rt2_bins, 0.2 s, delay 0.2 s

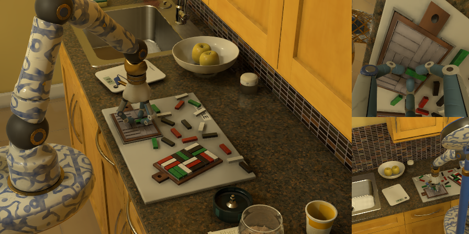R 409 150 26, 0 0 -100, 100 -3 0, 26, tips 0 -21 133, 18 10 133, -18 10 133. Base. Camera 12 -1372 1056, 27 79 -54, 94 -33 -1

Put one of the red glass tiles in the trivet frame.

0 128 128 132 128 128 127 205 128 128 128 128 128 128 128 128 128 128 128 128
